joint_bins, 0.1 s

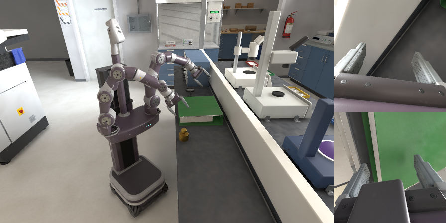R joints -55 6 16 97 -1 26 -89, 340 215 937, 33 46 -83, 47 68 56, 94. L joints 82 -2 18 95 46 38 49, 225 635 1014, 52 50 -69, -15 -74 -65, 94. Torso joints 512. Camera 1099 -621 1536, -64 60 -48, 69 72 -2

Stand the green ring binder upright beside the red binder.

128 128 128 128 128 128 127 255 128 128 128 128 128 128 128 255 128
